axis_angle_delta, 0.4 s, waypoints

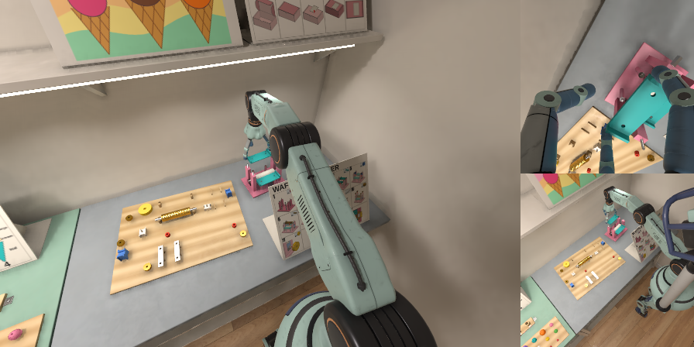R 726 -93 160, 13 1 -99, -99 -9 -13, 96, tips 0 -26 147, 62 35 149, -62 35 149. Base. Camera 41 178 754, 63 -28 -72, -40 -91 0

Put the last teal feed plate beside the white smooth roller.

position: 0.0 -0.1 -1.6; rotation: -0.08 0.99 0.09 1.1; gripper: 8.1; index: -0.7 -0.1 0.1; middle: 0.6 0.0 0.1
base: 0.0 0.0 0.0
